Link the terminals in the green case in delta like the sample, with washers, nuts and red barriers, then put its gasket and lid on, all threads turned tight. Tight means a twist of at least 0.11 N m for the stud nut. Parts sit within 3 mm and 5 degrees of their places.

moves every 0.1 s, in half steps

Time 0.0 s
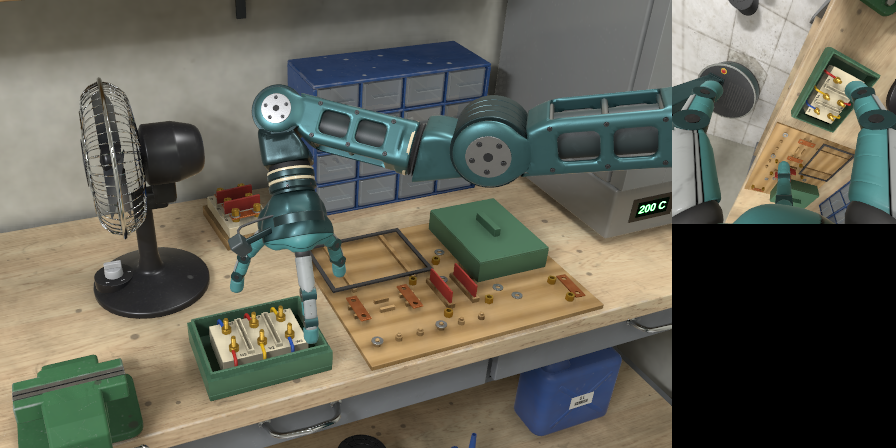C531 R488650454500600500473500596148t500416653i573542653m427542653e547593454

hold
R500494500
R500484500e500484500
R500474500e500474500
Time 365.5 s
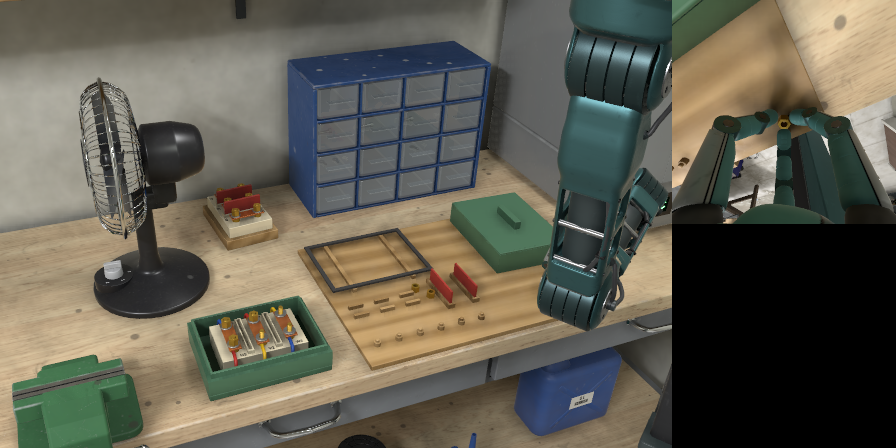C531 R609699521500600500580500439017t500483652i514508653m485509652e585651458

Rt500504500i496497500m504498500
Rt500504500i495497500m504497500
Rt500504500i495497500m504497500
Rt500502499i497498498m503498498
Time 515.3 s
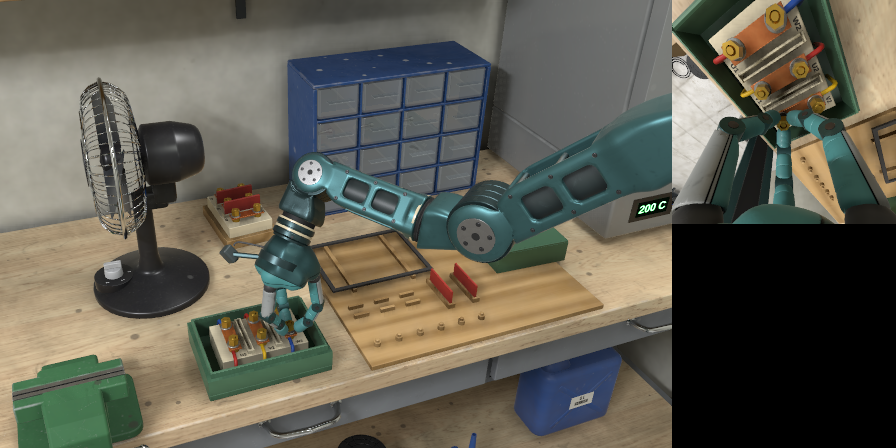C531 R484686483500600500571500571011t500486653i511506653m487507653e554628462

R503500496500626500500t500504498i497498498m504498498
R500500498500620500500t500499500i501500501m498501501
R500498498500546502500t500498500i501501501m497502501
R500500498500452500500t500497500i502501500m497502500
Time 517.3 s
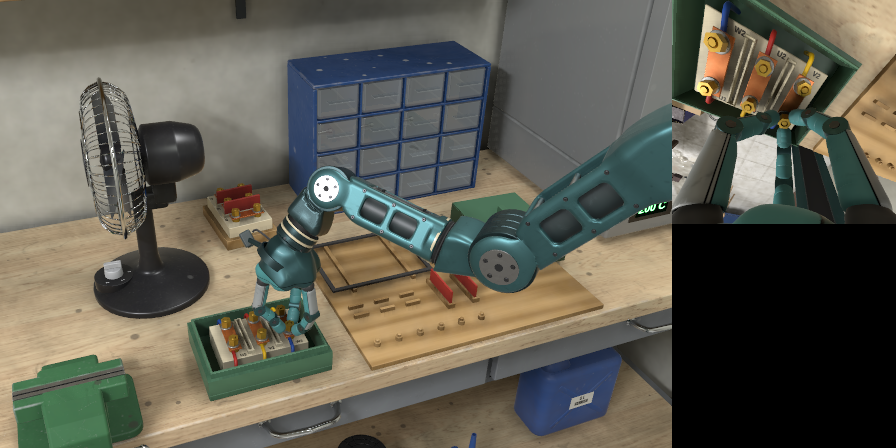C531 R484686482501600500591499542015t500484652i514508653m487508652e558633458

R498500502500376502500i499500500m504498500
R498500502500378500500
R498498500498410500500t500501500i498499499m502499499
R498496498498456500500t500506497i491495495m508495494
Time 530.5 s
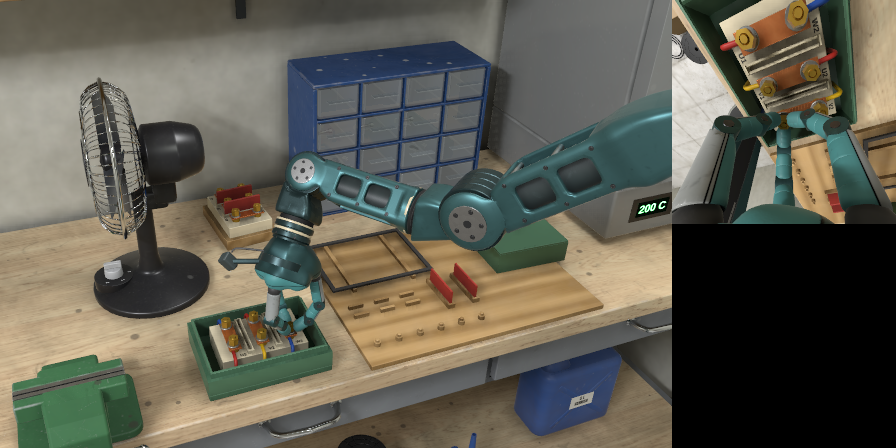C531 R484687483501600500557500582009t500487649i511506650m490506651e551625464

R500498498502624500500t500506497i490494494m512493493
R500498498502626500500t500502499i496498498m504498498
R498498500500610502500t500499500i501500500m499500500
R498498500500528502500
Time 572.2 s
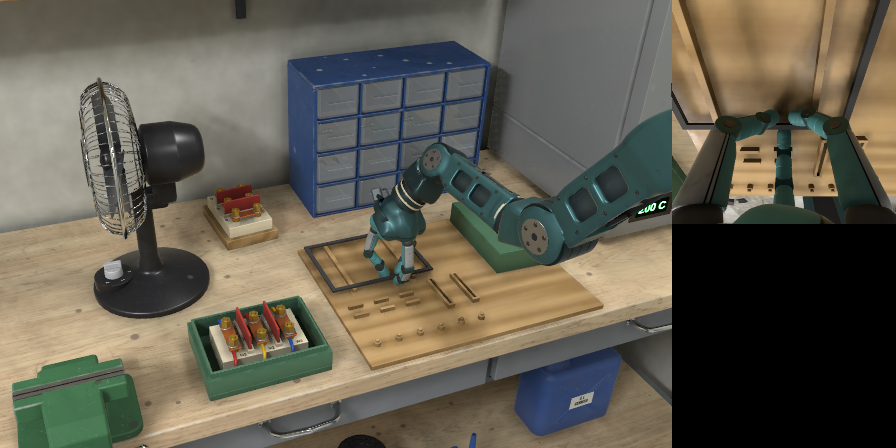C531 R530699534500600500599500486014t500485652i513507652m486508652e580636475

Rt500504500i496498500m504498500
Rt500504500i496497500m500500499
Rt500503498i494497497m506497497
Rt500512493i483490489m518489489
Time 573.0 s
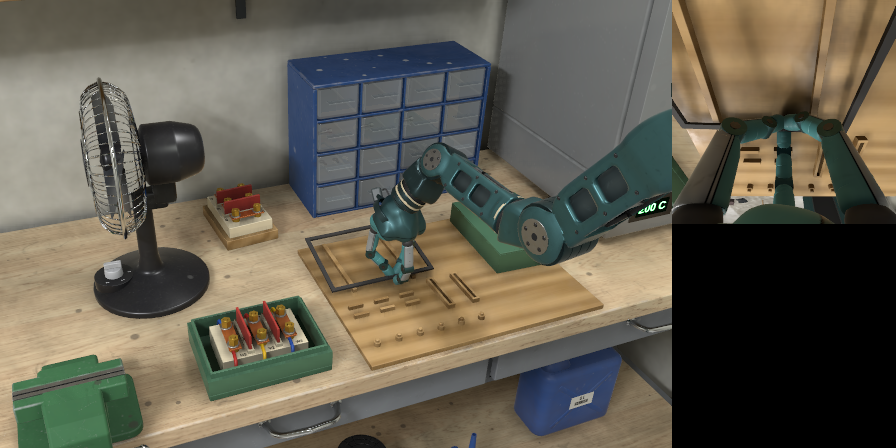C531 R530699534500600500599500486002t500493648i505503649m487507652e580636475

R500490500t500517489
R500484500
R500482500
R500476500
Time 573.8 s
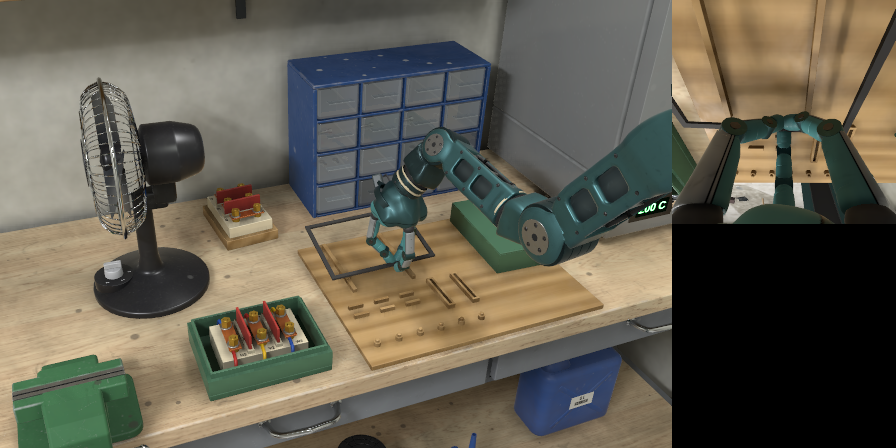C531 R530691535500600500599500486002t500493648i505503649m487507652e580636475

hold
hold
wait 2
R500486500
R498470498498500500500
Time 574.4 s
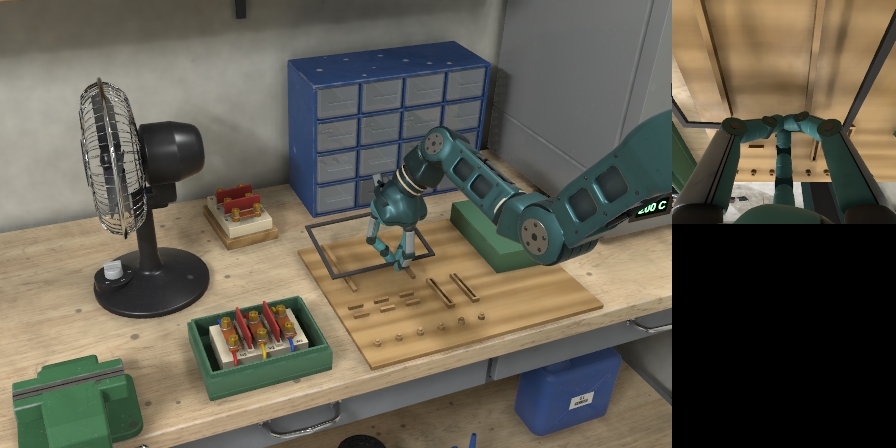C531 R530691535500600500599500486002t500493648i505503649m487507652e580636475

R494448491496500499500
R487434481494500497500
R475432469492500497500
R465444455492500497500
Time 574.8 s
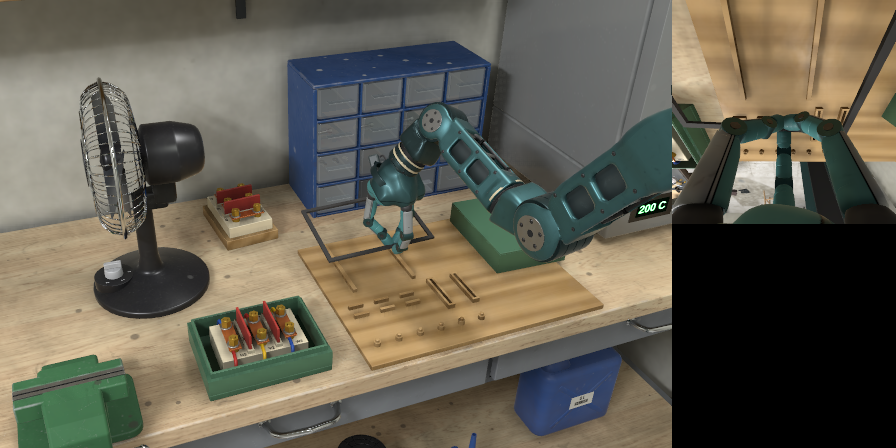C531 R527679531501600496599498486002t500493648i505503649m487507652e578635476

R456466441492500499500
R451484434492500499500
R449494430492500497500
R449498432492500497500
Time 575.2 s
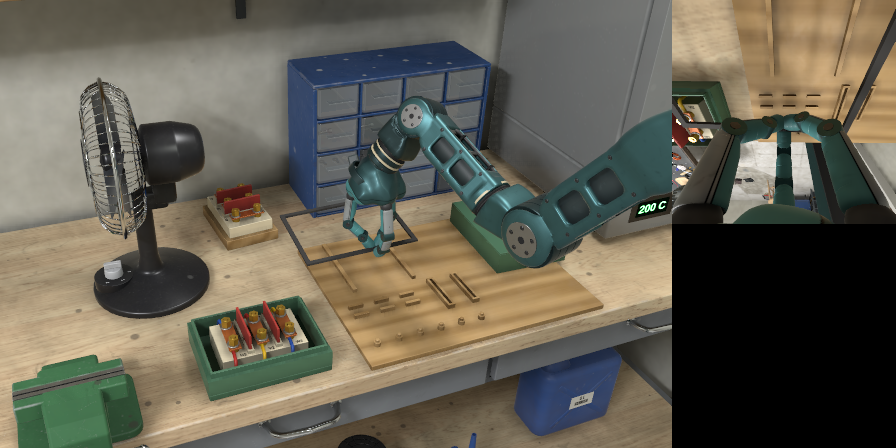C531 R518674518503600491599496486002t500493648i505503649m487507652e573635472

R449500432492500499500
R449500432492500499500
R449500432492500499500
R449500432494500499500
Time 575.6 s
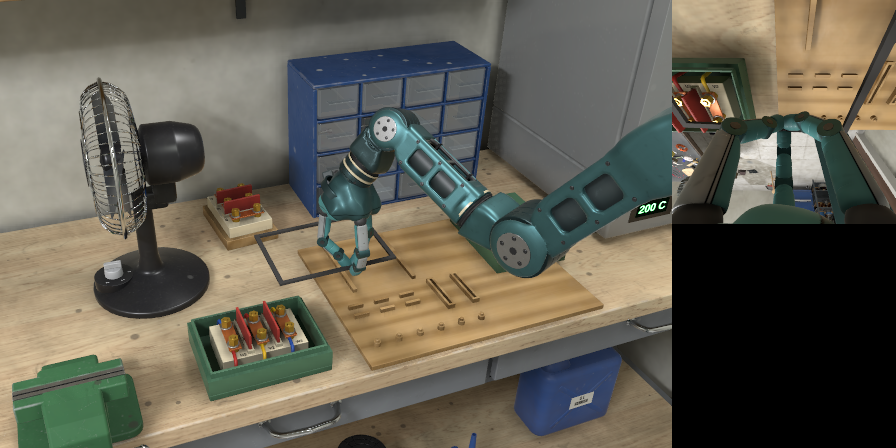C531 R507674504505599486599493487002t500493648i505503649m487507652e568635467

R449500432494500499500
R449500430492500499500
R449500432492498499500
R449500432492498499500
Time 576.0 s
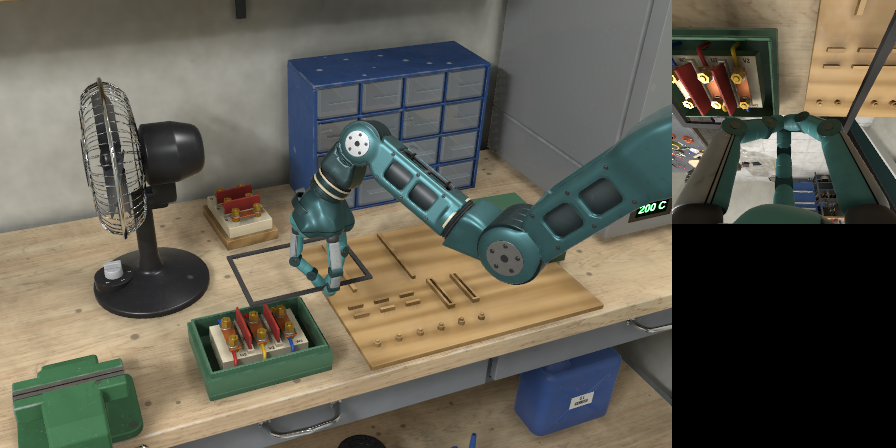C531 R497674490506598481599491487002t500493648i505503649m487507652e563634462

R449500432494500497500
R449502432494500497500
R451510434492500499500
R456520439492500499500
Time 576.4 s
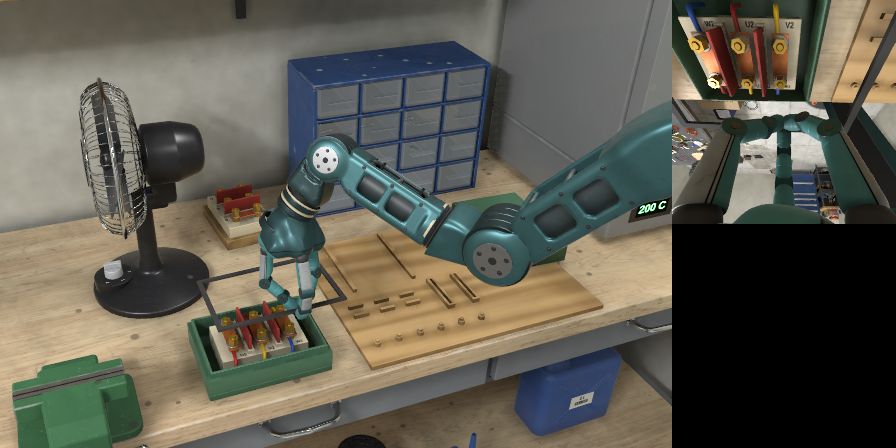C531 R486675476508597477599489488002t500493648i505503649m487507652e556632458

R470534460
R487544481
R498540498
R500526500
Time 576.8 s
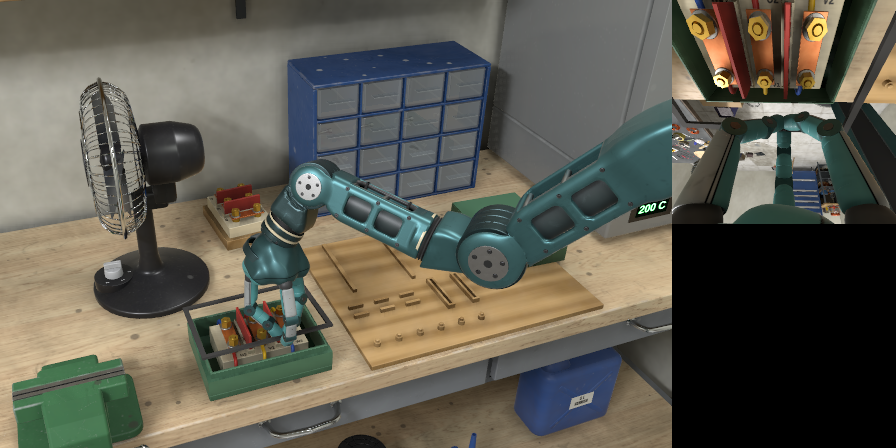C531 R482682470509596475599488488002t500493648i505503649m487507652e554631456

hold
R500504500
R500500500
hold
hold
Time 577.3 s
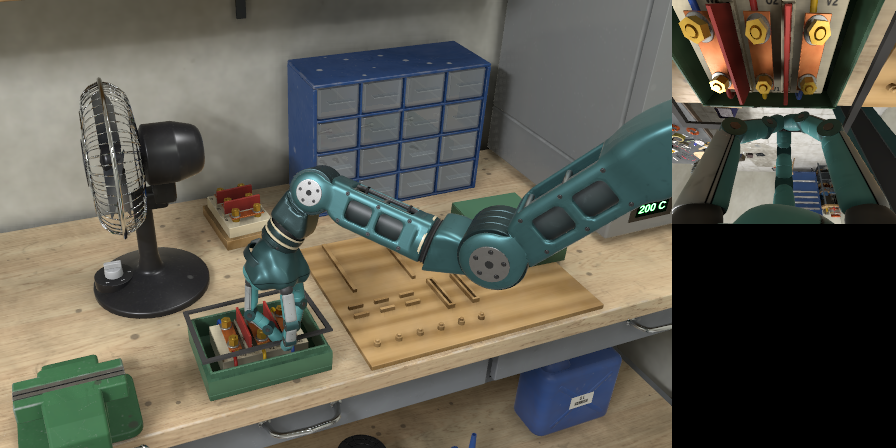C531 R482684470509596475599488488002t500493648i505503649m487507652e555632455

hold
hold
R500506502
R502512502
R502512502
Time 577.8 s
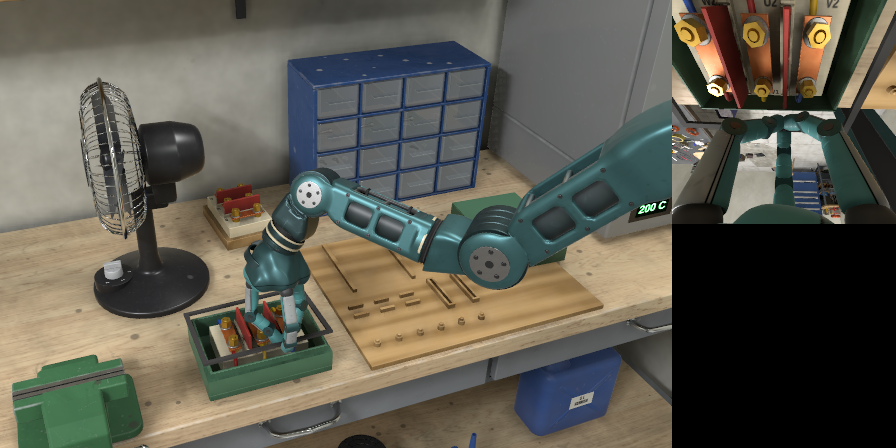C531 R482686471509596475599488488002t500493648i505503649m487507652e555632456

R500512500
R500510500i476486480
R500510500
R500512500
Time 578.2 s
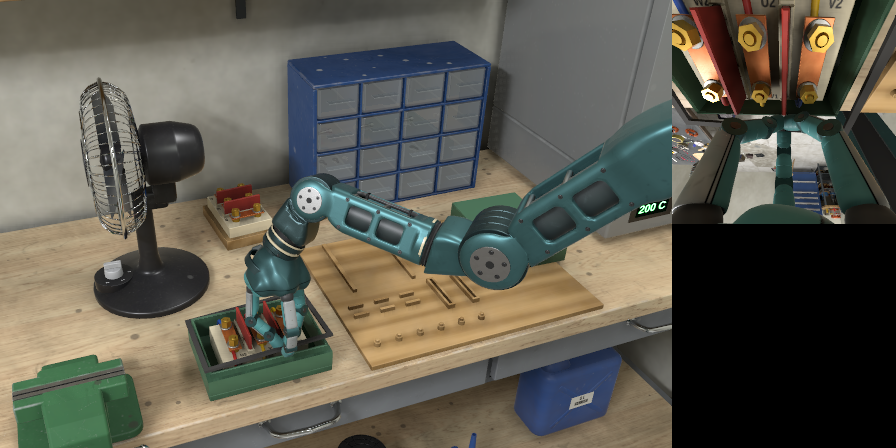C531 R483688471509596475599488488001t500493648i505503649m487507652e555632456

R500512500
R500506498
R503502494i477487481m531482476
Rt500510493i484491487m524486483
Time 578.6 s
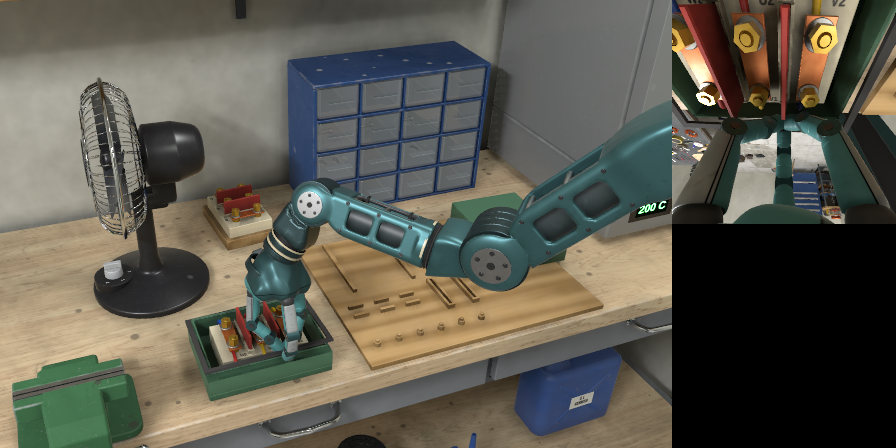C531 R483689470509596475599488488001t500493648i505503649m487507652e555632455

Rt500498500i498499498m509495494
Rt500489504i509505503m498501500
Rt500489504i511506504m497502500
Rt500490504i512507505
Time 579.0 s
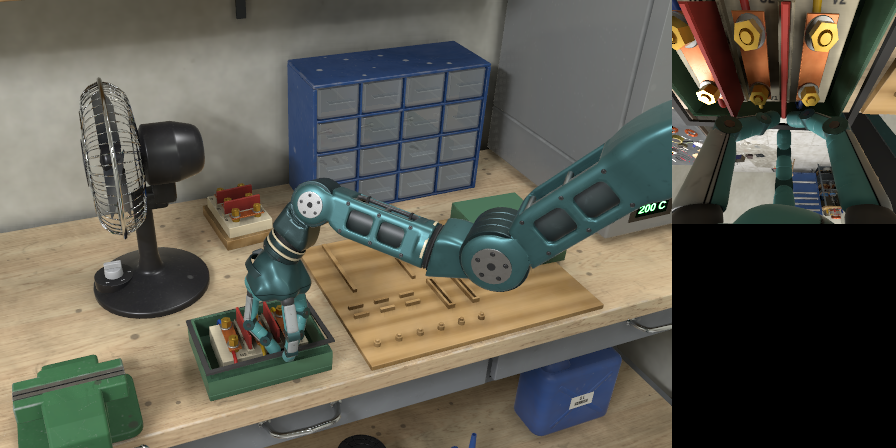C531 R483689470509596475599488488015t500484651i512507651m485509652e555632455

Rt500493503i509505503
Rt500495502i507504502
R500502500i506503502
R500502498
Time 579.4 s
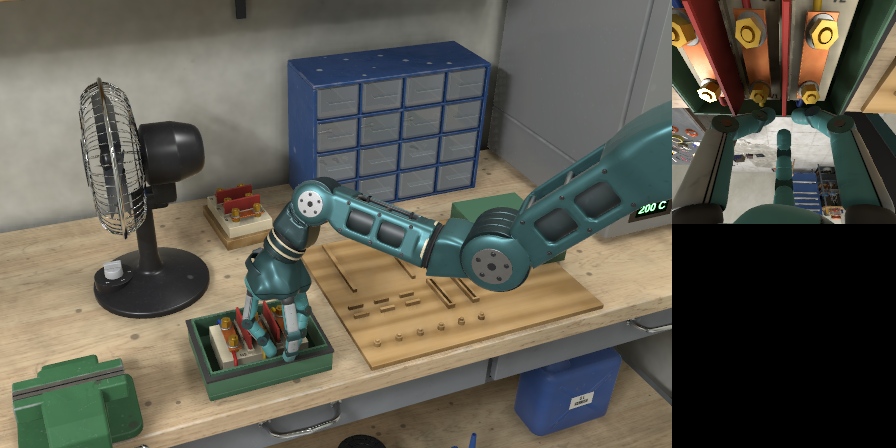C531 R483688470508596475599488488023t500479654i517510652m484509652e555632455

R500500498t500501500
R502500498t500503499
R502496498i502501501
R502488500
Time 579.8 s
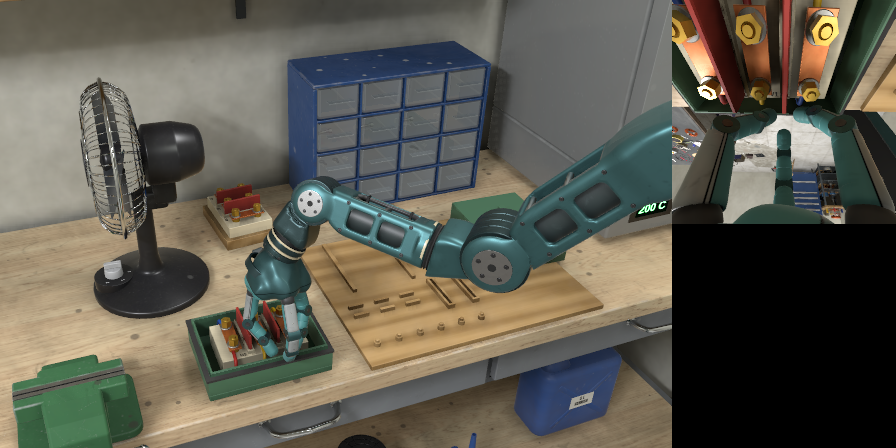C531 R483688469509596475599488488023t500481653i519511653m484509652e555632455

R500478500i499500500
R500474502i497498499
R500478500
hold
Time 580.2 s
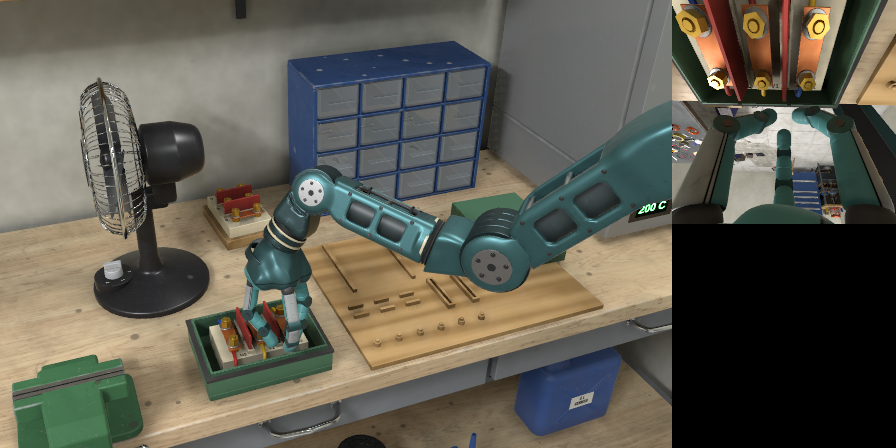C531 R483683470509596475599488488021t500481653i517510653m484509652e555632455

R500496500
hold
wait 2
R500484500t500494500i504502500m495503500
R505468505500502500500
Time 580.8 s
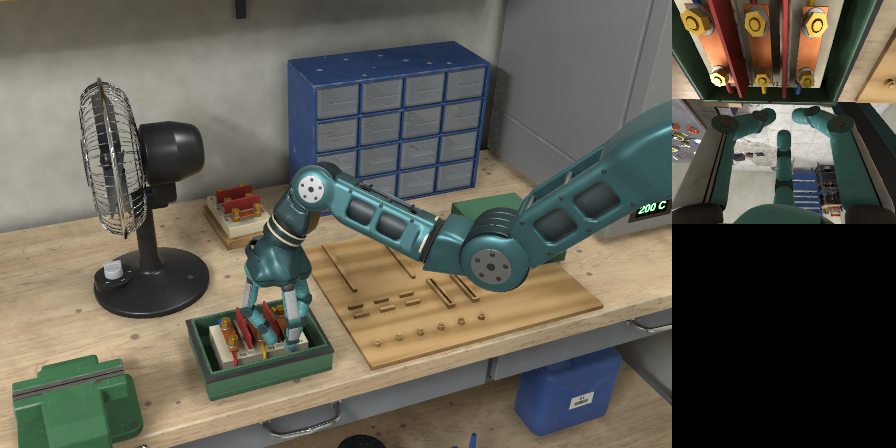C531 R483681470509596475599488488026t500478653i518511653m482511652e555632455

R526456527502506500500i504502500
R554458550504510499500
R577472572506512499500
R589488583506514499500
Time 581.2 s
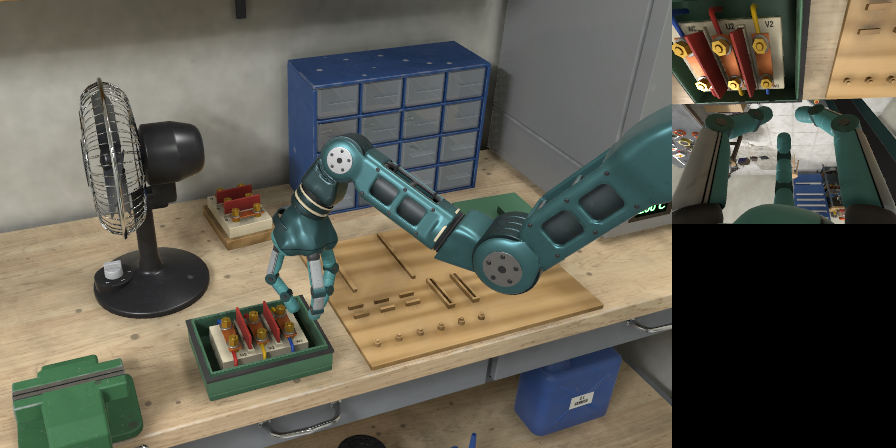C531 R494674481507597478598489481032t500475653i521512653m479512652e561635458

R594498588506514499500
R594500590506514499500
R594500590506514499500
R592500589506514499500
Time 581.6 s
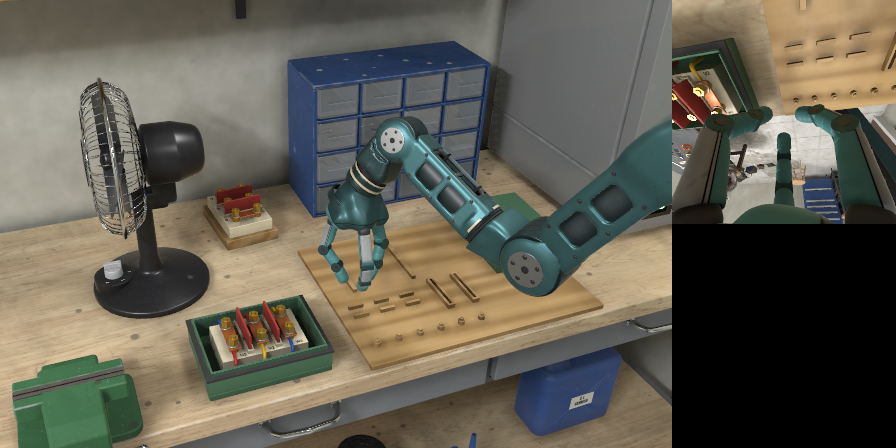C531 R514674499504598481595490470032t500475653i521512653m479512652e572639462

R592500587508514499500
R592500587508514499500
R594500588508514499500
R594500588506514499500
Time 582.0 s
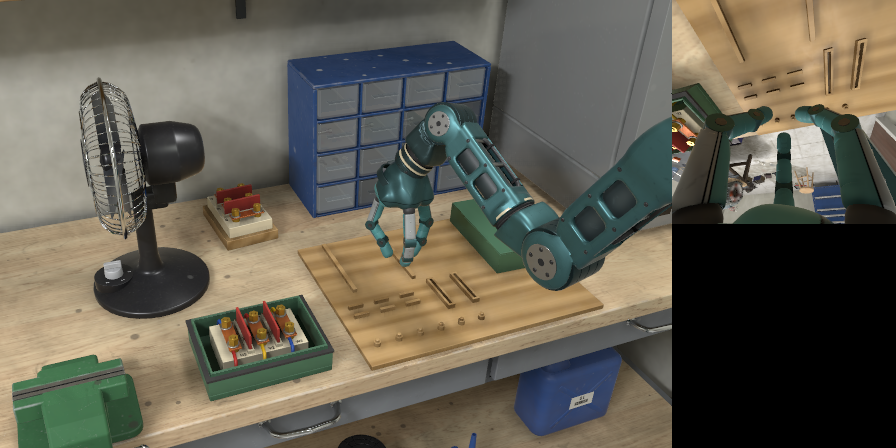C531 R533674517502599486591492460032t500475653i521512653m479512652e581641467

R592500589506514499500
R592500589506514499500
R592500589508514499500
R592500587508514499500
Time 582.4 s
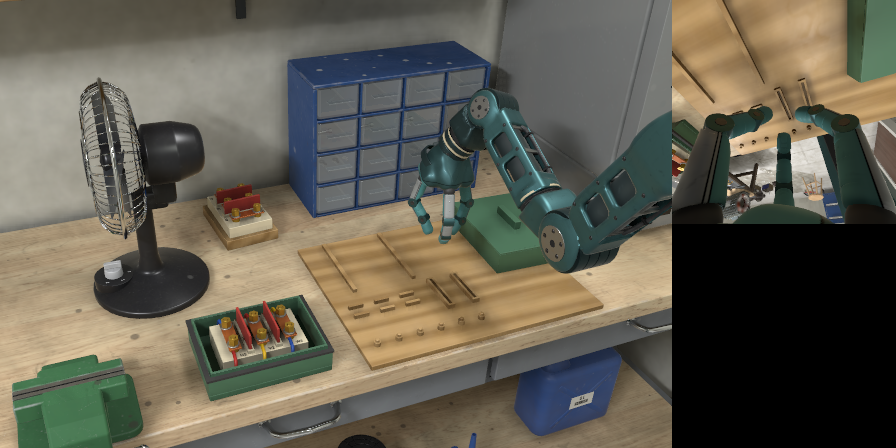C531 R552674536501600490587495451032t500475653i521512653m479512652e588639474

R592500587508516499500
R594500590508516499500
R594500590508514499500
R590500587508514499500
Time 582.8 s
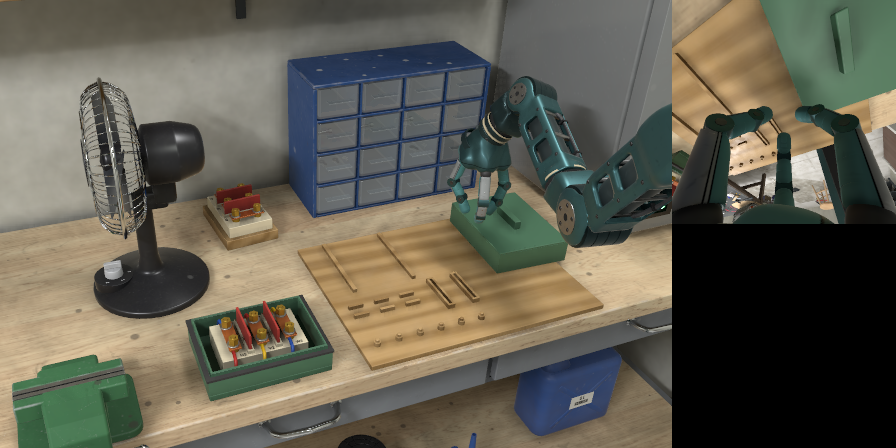C531 R571674554500600495581497442032t500475653i521512653m479512652e595635483

R585500582508514499500
R577502572506512499500
R561508557506510499500
R543516542
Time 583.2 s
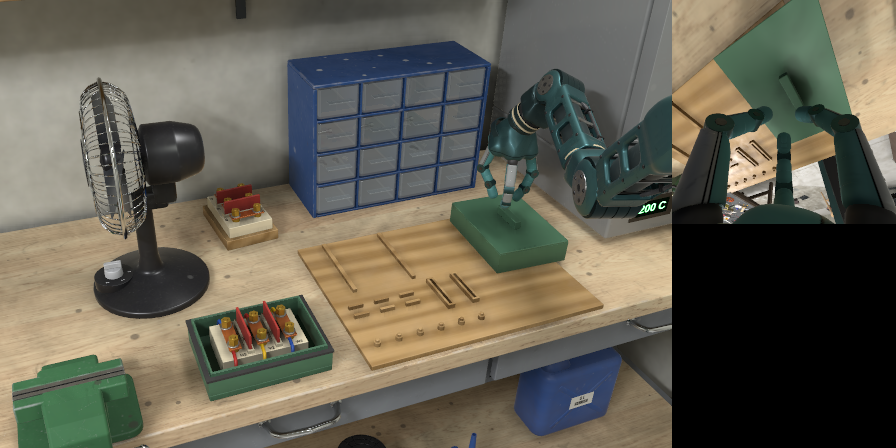C531 R586675568500600499576499435032t500475653i521512653m479512652e602628491

R524520523504504499500
R509518508
R500512500
hold
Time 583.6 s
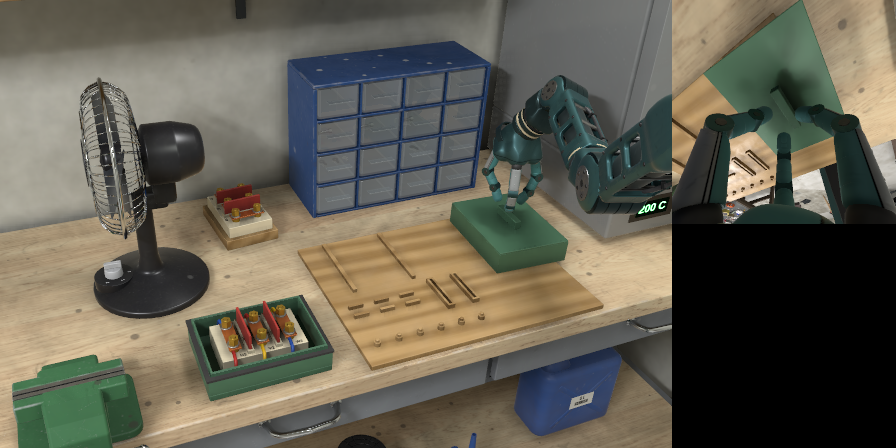C531 R588679570500600500575500434032t500475653i521512653m479512652e603627493

hold
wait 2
R498506498
R498512498
R498516498
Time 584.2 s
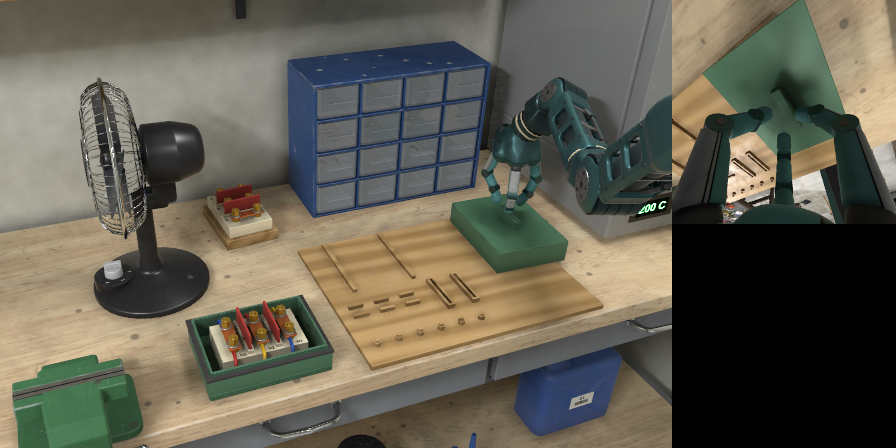C531 R588680570500600500575500434032t500475653i521512653m479512652e603627492

R498516500
R498518500
R498518500
R500518500
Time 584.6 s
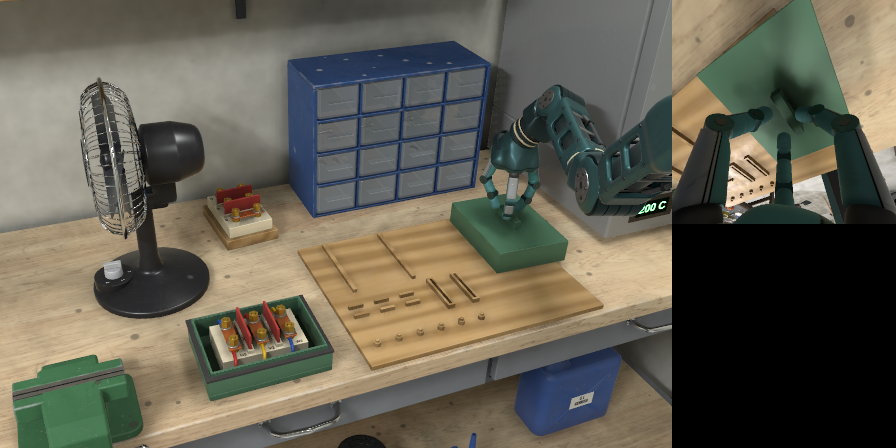C531 R587683570500600500575500434032t500475653i521512653m479512652e603628492

R500518500
R500518500
R500518500
hold
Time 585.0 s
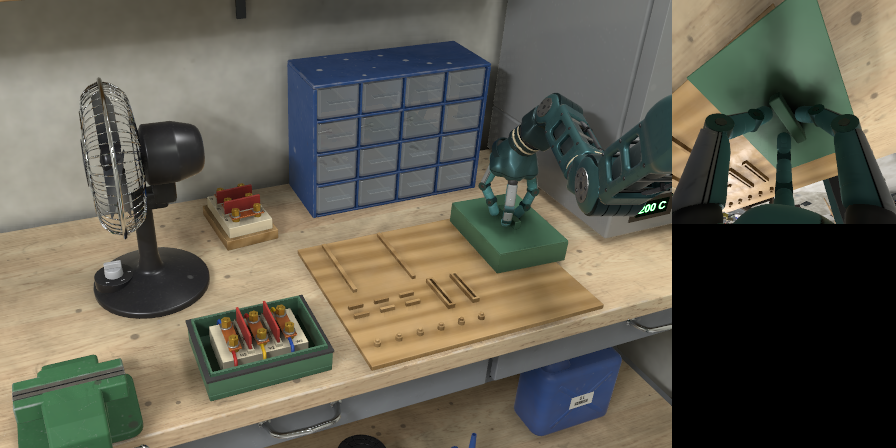C531 R587687570500600500575500434032t500475653i521512653m479512652e603628492

hold
R500500500
Rt500505500i495497500m504498500
hold
Rt500506500m504498500
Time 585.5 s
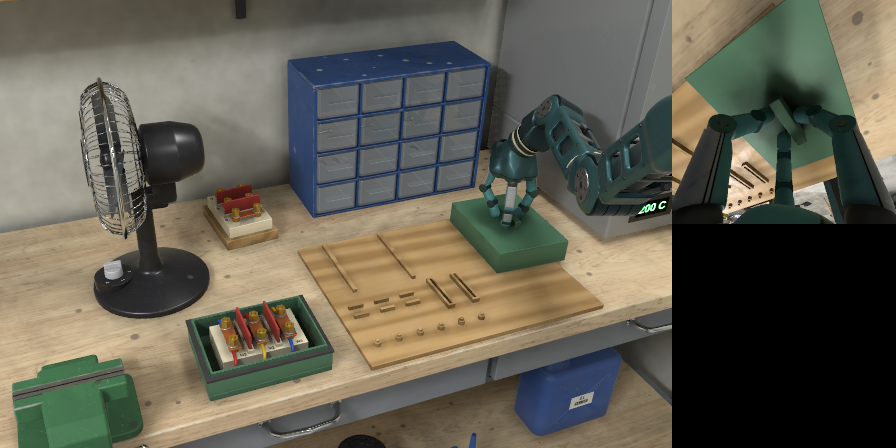C531 R587687570500600500575500434026t500479653i518511653m481511652e603628492

Rt500505500i499500500m504498500
Rt500505500m504498500
Rt500505500m504498500
Rt500506499m504498500
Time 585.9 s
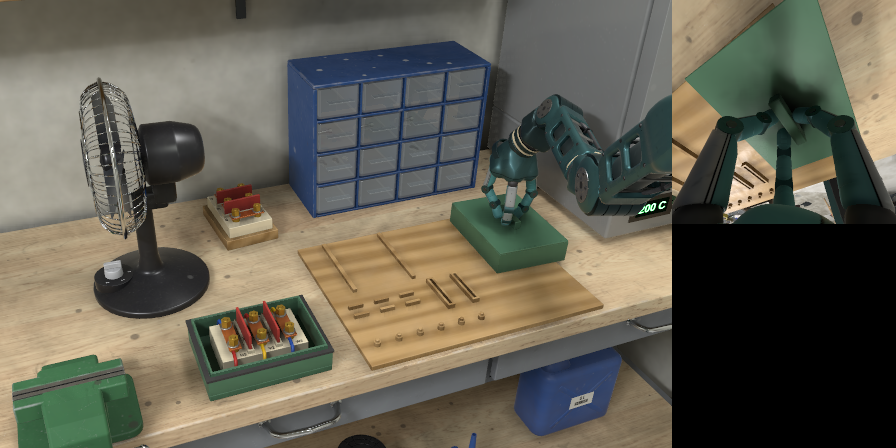C531 R587687570500600500575500434019t500485653i518511653m486508652e603628492

Rt500506499m504498500
Rt500506499m504498500
Rt500506500m505497500
Rt500506499m500500499
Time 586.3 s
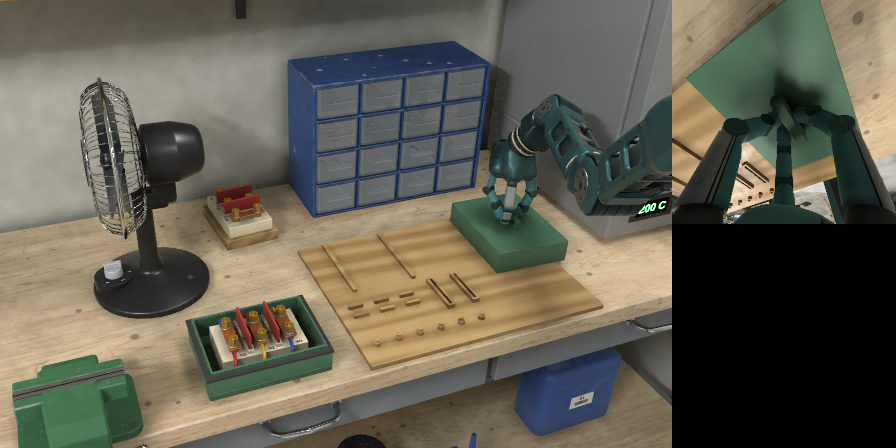C531 R587687570500600500575500434014t500489653i519511653m489506653e602628492

Ri498499499m501499499
Rt500511493i485491492m513493492
Rt500520487i473485483m524486483
Rt500526482i466480475m530483475
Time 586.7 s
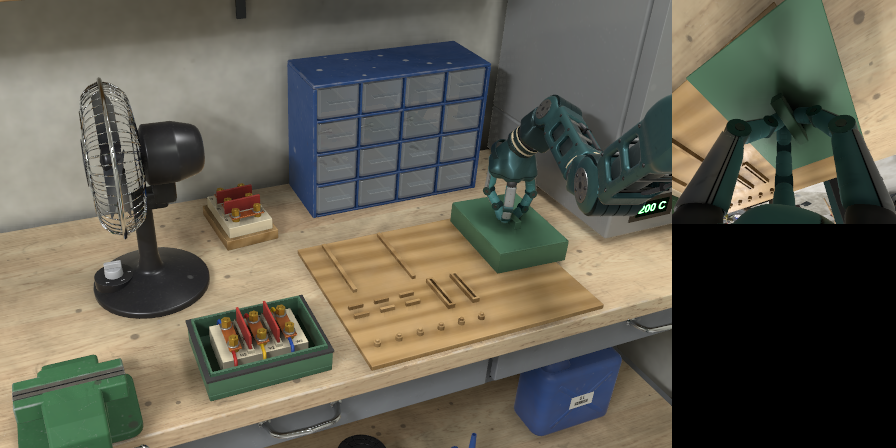C531 R587688570500600500575500434006t500493651i518511652m494503650e602628492

Rt500524483
R502496500t500523484i467481476
R502490500m527485477
R502484500t500521486i469482479m524486480
R500474500t500523484i467481476m527485477
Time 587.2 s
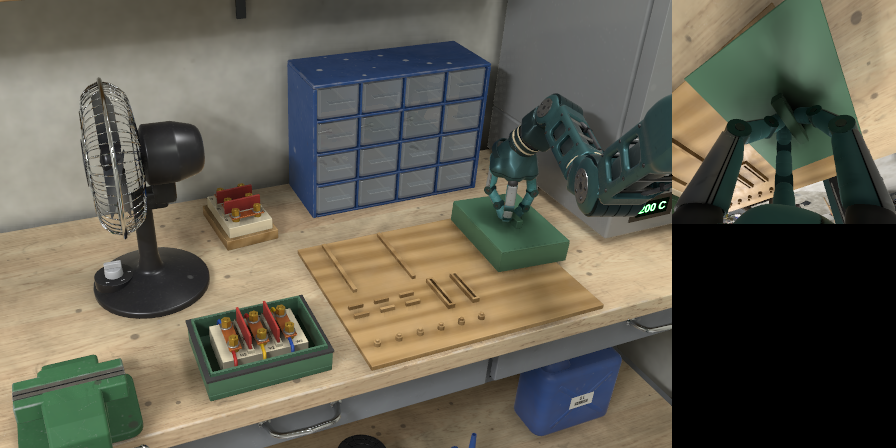C531 R588687570500600500575500434006t500494651i519511652m494503650e603628492

R500466500
R498462500
R500460500
R500466500
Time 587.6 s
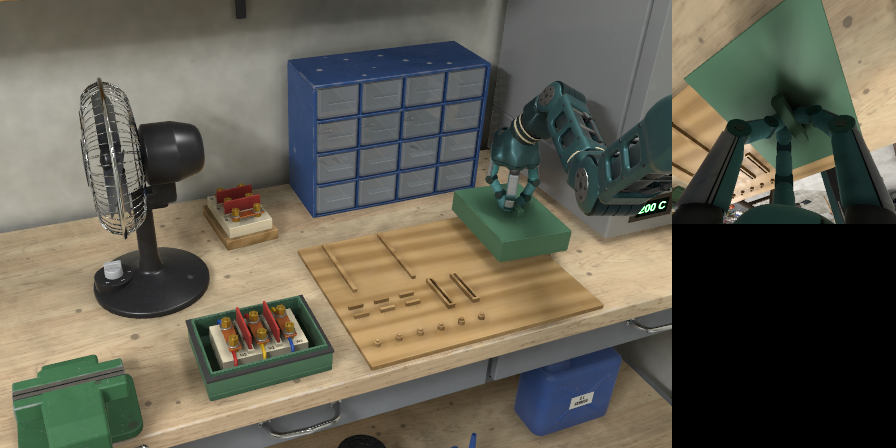C531 R587680570500600500575500434006t500494651i519511652m494503650e603628492

R500478500500500500500
hold
hold
R500492498
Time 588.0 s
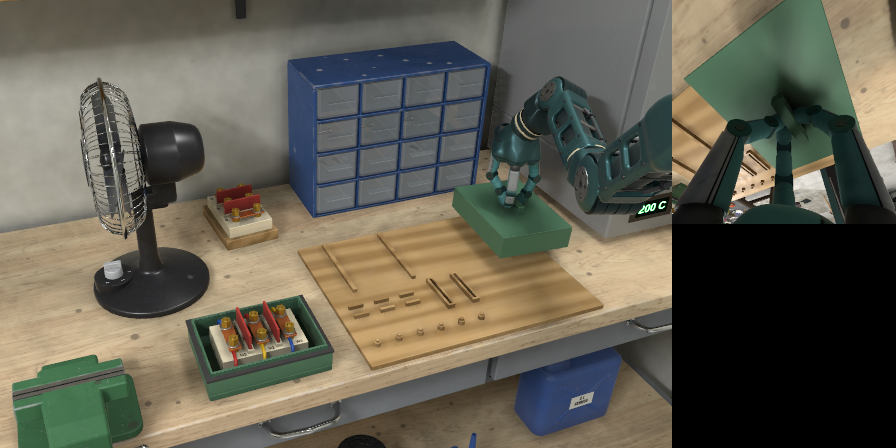C531 R587679570500600500575500434006t500494651i519511652m494503650e603627492

R500492498
hold
hold
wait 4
R499478496500496500500
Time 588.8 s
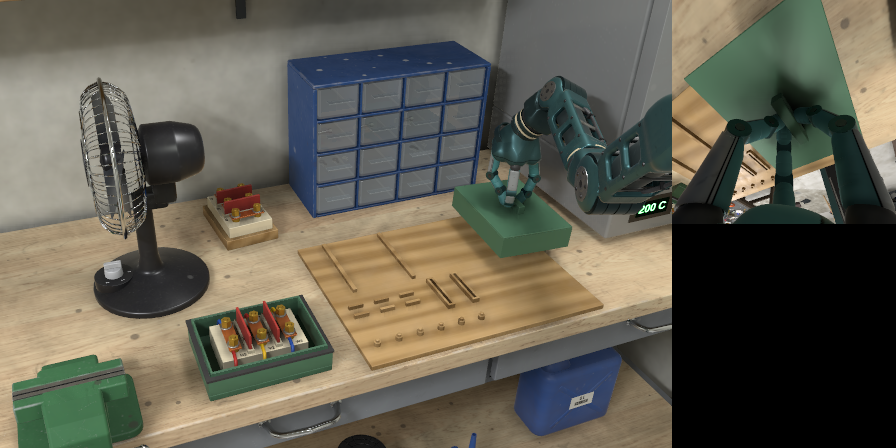C531 R587679570500600500575500434006t500494651i519511652m494503650e603627492

R495460493500490500500
R482440485502482498500
R466432472500476498500
R446444458500472500500
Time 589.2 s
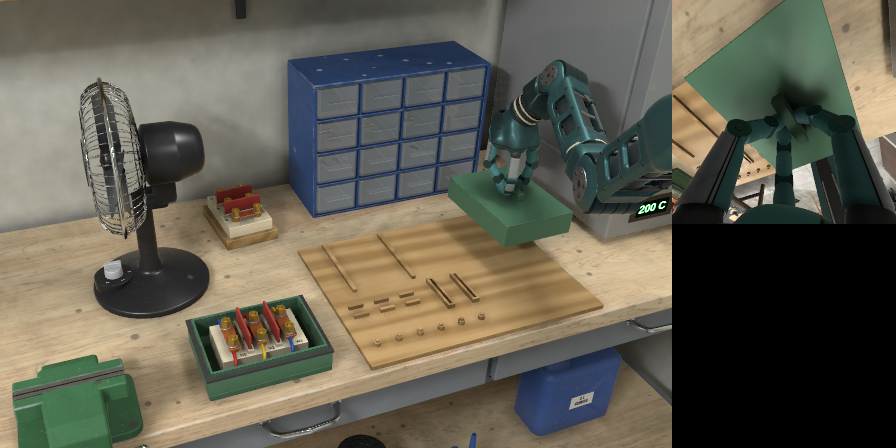C531 R584669567500600500582500443006t500494651i519511652m494503650e601627492

R434464448500472500500
R429484441500472500500
R427490442500472500500
R427494442500472500500
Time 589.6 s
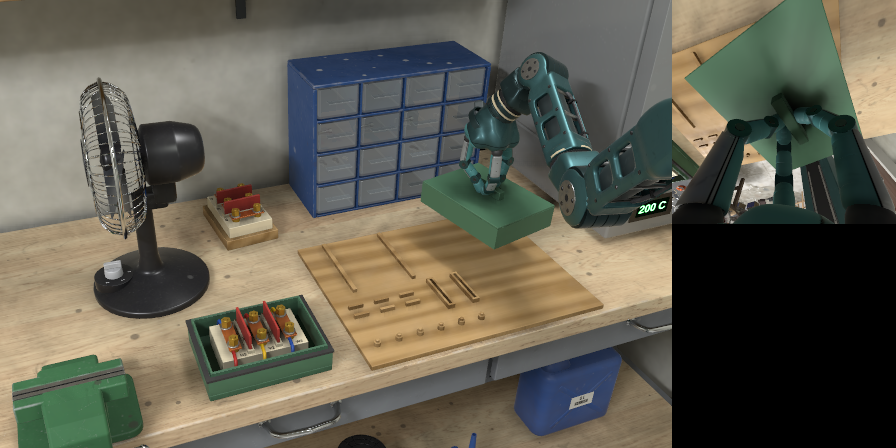C531 R570665556500600501592500461006t500494651i519511652m494503650e596631488

R427494442500472498500
R427496442500472498500
R427494442500472500500
R427494440500472500500
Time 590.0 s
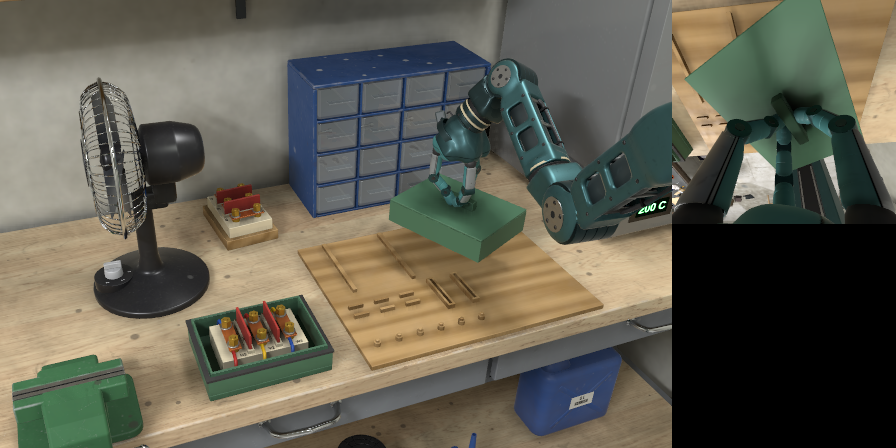C531 R555665545501600501598499480006t500494651i519511652m494503650e589634482

R429494443500472500500
R429494443500472500500
R429494443500472500500
R427494442500474500500
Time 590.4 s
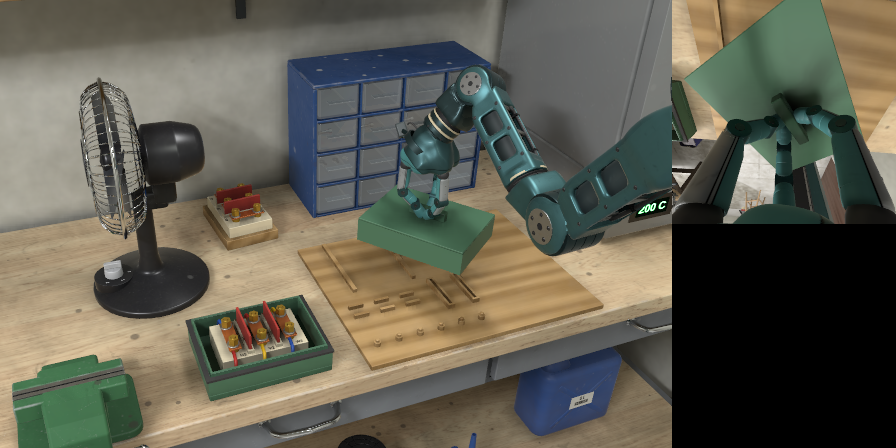C531 R540665533501600501600499500006t500494651i519511652m494503650e583635478

R427494442500474500500
R427494442500472500500
R429494443500472500500
R429494443500472500500
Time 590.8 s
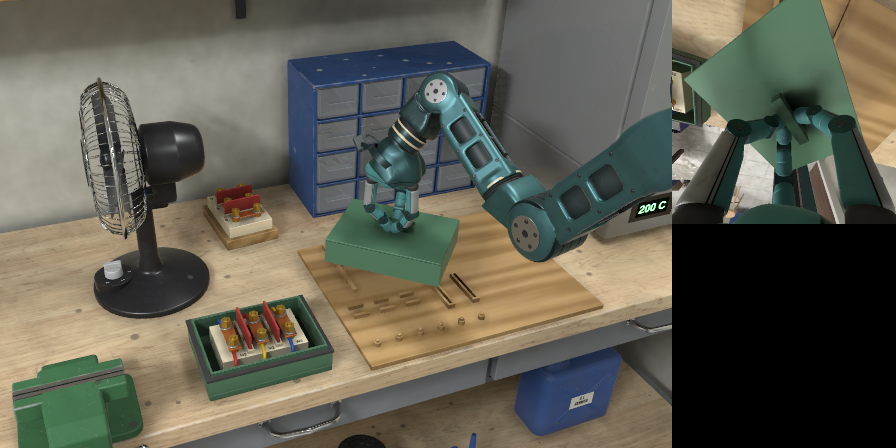C531 R525665522501600501598499519006t500494651i519511652m494503650e576635475

R429494443500472500500
R429494443500472500500
R427494442502472500500
R427494442502472502500
